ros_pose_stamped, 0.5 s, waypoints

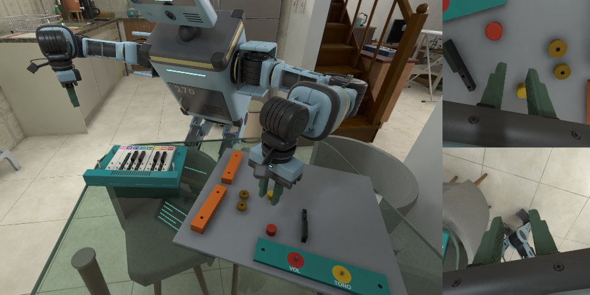R 419 -352 136, -1 0 -100, -47 -88 0, 32. L 527 434 81, -1 0 -100, -37 -93 0, 25. Base. Camera 940 481 479, -77 -33 -55, -41 91 2
right_pose: {position: {x: 0.4193, y: -0.3516, z: 0.1363}, orientation: {x: 0.970, y: -0.243, z: -0.003, w: 0.001}}
right_gripper: {position: 0.0320}
left_pose: {position: {x: 0.5271, y: 0.4337, z: 0.0813}, orientation: {x: -0.982, y: 0.187, z: 0.005, w: 0.000}}
left_gripper: {position: 0.0255}
base: {forward: 0.0000, left: 0.0000, turn_left: 0.000}

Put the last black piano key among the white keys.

right_pose: {position: {x: 0.4192, y: -0.3515, z: 0.1364}, orientation: {x: 0.970, y: -0.243, z: -0.003, w: 0.001}}
left_pose: {position: {x: 0.5315, y: 0.5220, z: 0.0712}, orientation: {x: -0.999, y: -0.043, z: 0.004, w: 0.000}}
left_gripper: {position: 0.0245}
base: {forward: 0.0000, left: 0.0001, turn_left: 0.000}
